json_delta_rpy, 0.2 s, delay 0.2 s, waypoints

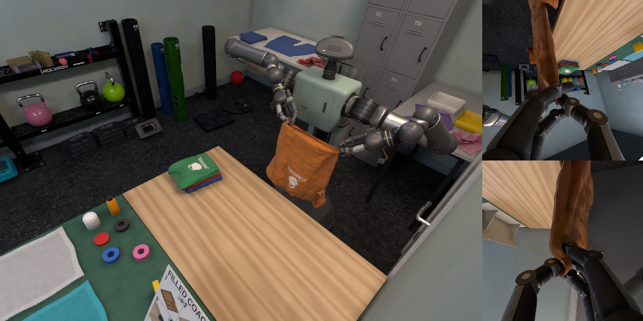R 419 39 1149, 36 73 -58, -93 29 -22, 0, tips 0 -3 143, 23 -5 143, 0 12 150, -23 -6 143. L 426 314 1153, 37 -74 -56, 93 29 23, 0, tips 0 1 143, 23 8 143, 0 -15 151, -23 8 143. Base. Camera 1330 595 1824, -55 -51 -66, -70 72 3

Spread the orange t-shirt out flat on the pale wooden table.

{"right": {"position": {"x": -0.2, "y": -0.5, "z": -5.8}, "thumb": {"thumb_x": 0.0, "thumb_y": 9.9, "thumb_z": -5.4}, "index": {"index_x": 0.0, "index_y": -1.2, "index_z": -0.7}, "middle": {"middle_x": 0.0, "middle_y": -18.4, "middle_z": -7.6}, "ring": {"ring_x": 0.0, "ring_y": -0.2, "ring_z": -0.1}}, "left": {"position": {"x": 0.0, "y": 0.5, "z": -6.1}, "rotation": {"roll": 0.1, "pitch": -0.3, "yaw": 0.1}, "thumb": {"thumb_x": 0.0, "thumb_y": -7.8, "thumb_z": -5.1}, "index": {"index_x": 0.0, "index_y": 0.1, "index_z": 0.0}, "middle": {"middle_x": 0.0, "middle_y": 19.1, "middle_z": -8.1}, "ring": {"ring_x": 0.0, "ring_y": 0.1, "ring_z": 0.0}}, "base": {"forward": 0.4, "left": 0.0, "turn_left": 0.0}}
